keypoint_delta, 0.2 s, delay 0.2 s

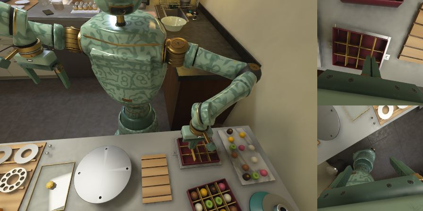R -381 375 429, 1 100 0, -99 1 15, 110. L 169 594 292, 1 100 -7, -99 0 -10, 2. Base. Camera 659, 3 75 66, 100 -4 0

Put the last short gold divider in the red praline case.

R500500500 L499503499505501501496501500 B500500500
